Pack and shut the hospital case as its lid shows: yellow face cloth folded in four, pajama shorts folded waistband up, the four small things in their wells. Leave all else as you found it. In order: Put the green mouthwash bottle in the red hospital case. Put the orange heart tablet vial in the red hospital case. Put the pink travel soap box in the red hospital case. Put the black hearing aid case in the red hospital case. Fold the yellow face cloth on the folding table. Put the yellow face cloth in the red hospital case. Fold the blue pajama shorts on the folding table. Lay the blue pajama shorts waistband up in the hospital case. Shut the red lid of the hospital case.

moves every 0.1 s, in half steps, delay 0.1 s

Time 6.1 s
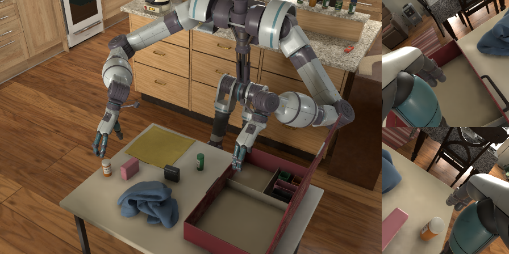C537 R409801616500600500449500414119t521486652i530630654m506630655e409749754 L552783578499600500551500586098t522501653i530383655m506382654e664775638

L442520562t500490500i500510500m500511500
L442518562t500495500i500509500m500505500
L442516562t500496500i500503500m500505500
L442518562t500496500i500503500
L442520562m500501500
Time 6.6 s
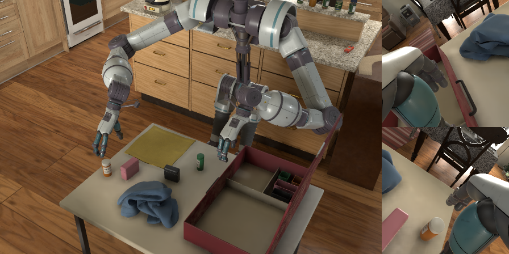C537 R410801616499600500449500414119t521486652i530630654m506630655e409749754 L537788594499600500551501586075t522490653i530395655m506395654e652784640

L442520562t500488500i500508500m500504500
L442518560t500499500i500500499m500501500
L442516562500502500500i500498500
L442518562
L444518561i500499500
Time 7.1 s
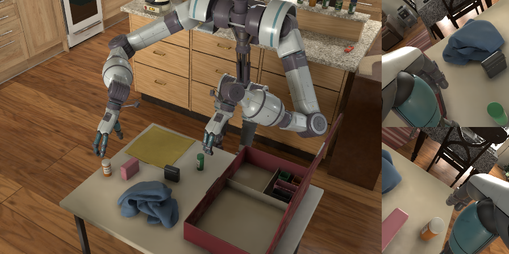C537 R410801616499600500449500414119t521486652i530630654m506630655e409749754 L522793610499600500552501586068t522486653i530397655m506397654e637792643

L455516550e452518508
L467510537
L482506519
hold
hold
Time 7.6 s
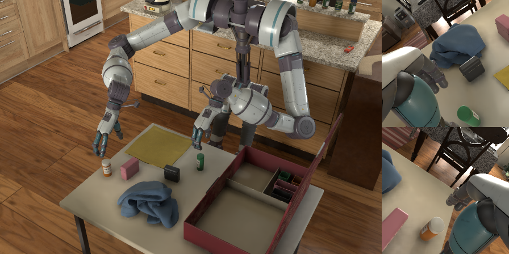C537 R410801616499600500449500414119t521486652i530630654m506630655e409750754 L513796619500600500552501586070t522487653i530397655m506397654e629796645

hold
L500512500t500498500i500502500m500502500
L500524500t500495500i500505500m500505500
L500540500t500495500i500505500m500505500
L498550499501500498500t500495500i500505500m500505500
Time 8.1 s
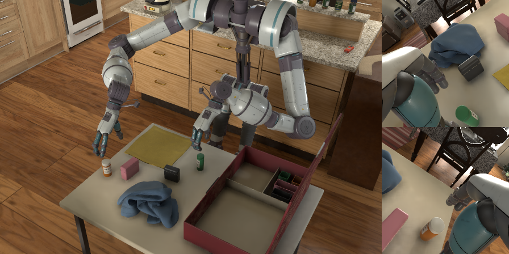C537 R410801616500600500449500414119t521486652i530630654m506630655e409750754 L513799619500600500552500585063t522484653i530400655m506400655e631797646

L498558499t500498500i500502500m500501500
L498556499t500489499i500507499m500504499
L498558499t500499500i500501500m500501500
L498554499t500495500i500504500m500503500
L498546499t500504500i500498500m500499500e517502512
